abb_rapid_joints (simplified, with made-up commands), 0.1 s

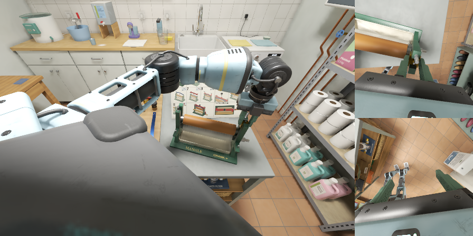R joints 14 116 21 131 121 -85 46, 307 -344 328, -1 0 -100, 0 -100 0, 110. L joints 106 21 -87 76 -92 92 82, 563 112 190, 0 0 -100, 46 -89 0, 27. Torso joints 474. Base. Head 45 46. Camera 125 57 575, 50 49 -72, 70 -71 0
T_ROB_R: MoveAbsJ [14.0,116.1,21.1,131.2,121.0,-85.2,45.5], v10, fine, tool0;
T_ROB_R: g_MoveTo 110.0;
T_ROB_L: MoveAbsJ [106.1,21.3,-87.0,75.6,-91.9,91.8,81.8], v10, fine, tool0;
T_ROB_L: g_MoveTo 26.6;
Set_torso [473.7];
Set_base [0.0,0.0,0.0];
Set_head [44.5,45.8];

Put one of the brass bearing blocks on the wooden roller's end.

T_ROB_R: MoveAbsJ [14.1,116.1,21.0,131.2,121.0,-85.2,45.5], v10, fine, tool0;
T_ROB_L: MoveAbsJ [104.8,21.3,-87.5,75.6,-92.7,90.6,81.8], v100, fine, tool0;
T_ROB_L: g_MoveTo 16.7;
Set_base [0.0,0.1,0.0];
Set_head [44.4,45.8];
